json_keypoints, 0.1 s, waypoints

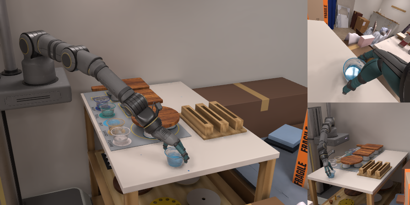R 457 -545 40, 34 15 -93, 40 -92 0, 81, tips 13 -11 103, 20 85 105, 5 89 105. Base. Camera 58 -1397 616, 32 86 -38, 94 -35 0
{"arm": {"points": [416.0, -563.6, 151.6, 437.4, -499.0, 40.7, 477.3, -591.4, 40.3], "thumb": [12.9, -10.6, 103.2], "index": [20.1, 85.4, 105.5], "middle": [5.5, 89.4, 105.5]}, "base": [0.0, 0.0, 0.000]}

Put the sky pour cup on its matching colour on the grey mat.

{"arm": {"points": [416.5, -563.2, 148.4, 437.6, -499.1, 37.2, 477.6, -590.9, 37.0], "thumb": [13.0, -10.1, 103.7], "index": [20.2, 87.3, 104.6], "middle": [5.4, 88.5, 105.2]}, "base": [0.0, 0.3, 0.000]}
